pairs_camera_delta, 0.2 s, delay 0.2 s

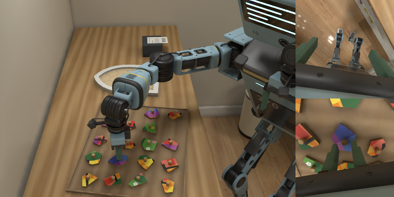R -104 197 1181, 1 80 60, -14 -59 79, 27. L 399 49 975, 1 80 60, -66 -45 60, 110. Base. Camera 915, -1 -80 -60

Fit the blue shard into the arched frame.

R: position x=-3 y=+12 z=+8 rotation rx=+0.0 ry=-0.1 rz=+0.0 | L: position x=+0 y=+0 z=+0
